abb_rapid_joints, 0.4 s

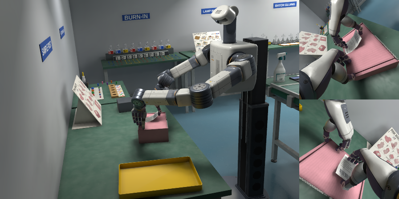R joints 60 20 -73 107 28 -96 76, 535 -9 915, 0 0 -100, 100 -5 0, 69, tips 15 -2 121, 21 81 125, 4 82 125, -13 82 122, -27 84 110. L joints 75 30 -84 71 111 -64 -63, 598 83 899, 1 0 -100, 7 100 0, 40, tips 15 -20 124, 21 -74 125, 4 -75 126, -13 -75 122, -27 -77 109. Torso joints 703. Base. Camera 814 1592 1544, -16 -94 -31, -98 19 -7
T_ROB_R: MoveAbsJ [60.4,19.8,-72.9,106.7,27.6,-96.4,76.3], vmax, fine, tool0;
T_ROB_R: g_MoveTo 69.1;
T_ROB_R: Set_thumb [15.2,-2.5,120.8];
T_ROB_R: Set_index [21.1,81.5,125.4];
T_ROB_R: Set_middle [4.4,81.8,125.0];
T_ROB_R: Set_ring [-12.8,82.4,122.0];
T_ROB_R: Set_little [-27.1,83.9,109.5];
T_ROB_L: MoveAbsJ [75.2,30.1,-83.8,70.7,110.9,-64.1,-62.9], vmax, fine, tool0;
T_ROB_L: g_MoveTo 39.8;
T_ROB_L: Set_thumb [14.9,-19.9,124.1];
T_ROB_L: Set_index [21.2,-74.3,125.0];
T_ROB_L: Set_middle [3.6,-75.1,125.7];
T_ROB_L: Set_ring [-12.7,-74.9,122.1];
T_ROB_L: Set_little [-27.5,-77.2,109.1];
Set_torso [702.5];
Set_base [0.0,0.0,0.0];

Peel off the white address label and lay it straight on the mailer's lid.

T_ROB_R: MoveAbsJ [59.6,19.4,-73.2,106.3,26.6,-97.0,77.7], vmax, fine, tool0;
T_ROB_R: g_MoveTo 55.5;
T_ROB_R: Set_thumb [14.7,12.0,123.9];
T_ROB_R: Set_index [21.0,81.6,125.3];
T_ROB_R: Set_middle [4.4,82.0,124.7];
T_ROB_R: Set_ring [-12.8,82.7,122.0];
T_ROB_R: Set_little [-27.0,84.8,109.3];
T_ROB_L: MoveAbsJ [74.8,29.8,-83.8,70.2,110.8,-64.0,-63.3], vmax, fine, tool0;
T_ROB_L: g_MoveTo 40.4;
T_ROB_L: Set_thumb [14.7,-19.4,124.4];
T_ROB_L: Set_index [21.2,-74.4,125.0];
T_ROB_L: Set_middle [3.4,-74.7,125.0];
T_ROB_L: Set_ring [-12.7,-74.8,122.1];
T_ROB_L: Set_little [-27.5,-77.0,109.1];
Set_base [0.0,0.1,0.0];
